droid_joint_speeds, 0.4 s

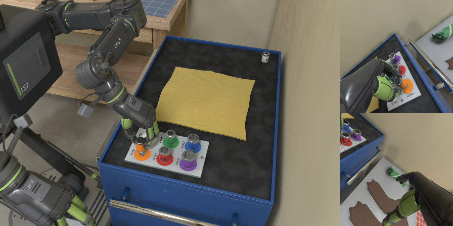R joints 78 80 -51 113 82 -83 27, 442 -382 1065, 0 0 -100, 100 6 0, 96, tips 15 -12 123, 24 105 124, 6 106 125, -10 40 66, -21 39 60. L joints 105 -1 -91 85 67 -91 91, 496 -108 1022, 1 0 -100, -100 -10 -1, 13, tips 14 -31 124, 25 -62 126, 6 -56 124, -10 -43 56, -22 -41 51. Torso joints 373. Base. Camera 750 -621 1674, -23 68 -70, 95 32 0

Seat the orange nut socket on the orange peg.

[0.00, 0.00, 0.00, 0.00, 0.00, 0.01, -0.01, 0.00, 0.000, 0.000, 0.000, 0.000, 0.000, 0.000, 0.000, 0.000, 0.000, 0.000, 0.000, 0.000, 0.000, 0.000, 0.000, -0.06, 0.18, -0.05, 0.30, -0.21, 0.23, -0.11, 1.00, 0.000, 0.000, 0.000, 0.000, 0.000, 0.000, 0.000, 0.000, 0.000, 0.000, 0.000, 0.000, 0.000, 0.000, 0.000, 0.000, 0.000, 0.000, 0.000]
